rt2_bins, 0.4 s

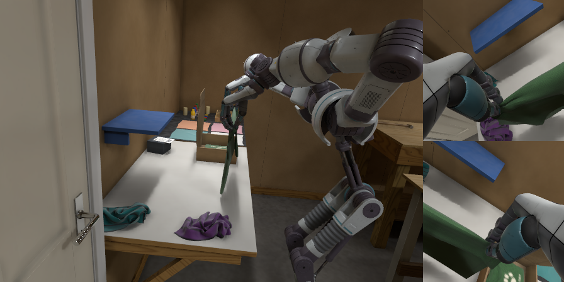R 509 -115 1200, 0 1 -100, 100 0 0, 0, tips 21 47 154, 31 64 155, 7 62 154. L 510 242 1198, 1 0 -100, -100 -1 -1, 0, tips 20 -47 154, 33 -61 154, 6 -65 155. Base. Camera 532 1383 1509, 5 -95 -32, -99 -7 7

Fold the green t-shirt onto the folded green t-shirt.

0 126 128 132 128 128 128 255 128 128 128 128 128 128 128 128 128 127 128 132 128 128 128 255 128 128 128 128 128 128 128 128 128 128 128 128
